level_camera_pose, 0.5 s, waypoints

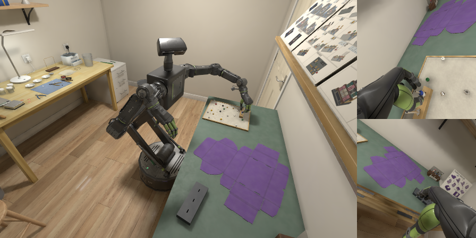R -30 585 681, 0 100 0, 89 0 -45, 96, tips 15 -12 123, 21 106 124, 4 106 125, -13 107 122, -28 104 102. L 574 761 1175, 1 100 0, -47 0 88, 23, tips 15 -28 125, 23 -65 126, 7 -66 125, -10 -40 64, -21 -39 58. Base. Camera 835, 4 60 80, 100 -6 0
R492646420500600500589500455096t500500500i500500500m500500500r500500500l500500500 L644690544501600500453500588023t500500500i500500500m500500500r500500500l500500500 B500500500

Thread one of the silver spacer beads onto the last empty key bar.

L644679544501600500453500588023t500501500r500499501
